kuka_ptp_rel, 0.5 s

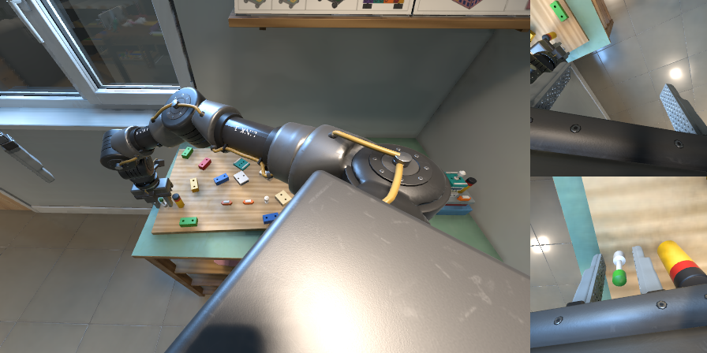R joints 85 4 -119 51 -63 14 6, 633 -140 33, 0 0 -100, -70 -71 0, 34. L joints 147 -5 -144 93 -26 54 -168, 518 57 411, 0 0 -100, 0 100 0, 110. Torso joints 833. Base. Head -52 50. Camera 98 -60 664, 39 -50 -77, -79 -62 0

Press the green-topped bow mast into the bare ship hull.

R: PTP_REL {A1 -0.07, A2 -0.21, A3 -0.15, A4 -0.47, A5 -0.02, A6 0.29, A7 -0.22}
R: GRIP(7.1)
